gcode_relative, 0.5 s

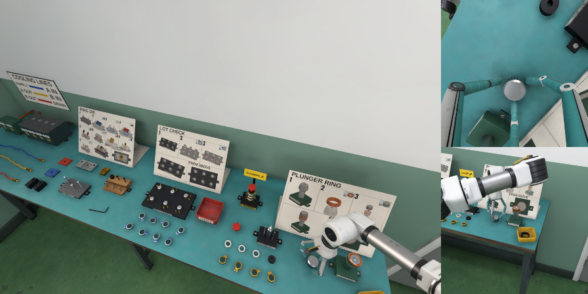R 493 -372 23, 0 0 -100, 99 -17 0, 56, tips 0 -35 199, 29 17 200, -29 17 199. Base. Camera 140 -6 1012, 72 5 -69, 6 -100 -1

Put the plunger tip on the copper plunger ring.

G91 G1 X0.2 Y0.1 Z-1.3 A0.0 B0.0 C0.0 S26.7
M100 (thumb) 0.0 14.5 -3.6
M100 (index) -16.8 -9.6 -4.9
M100 (middle) 16.7 -9.6 -4.9
